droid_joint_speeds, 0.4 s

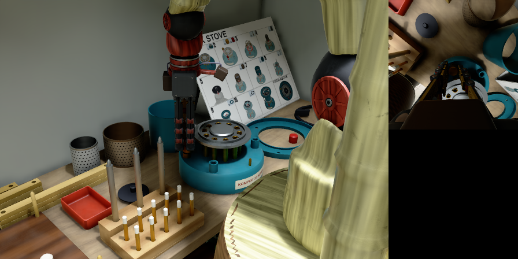R joints 23 15 33 105 1 26 -64, 474 -186 105, 1 0 -100, 64 -77 1, 25. Torso joints 266. Camera -80 435 564, 57 -68 -46, -77 -64 -1

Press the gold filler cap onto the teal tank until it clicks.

[0.00, 0.02, 0.02, -0.01, 0.00, -0.03, 0.00, 0.90, 0.000]
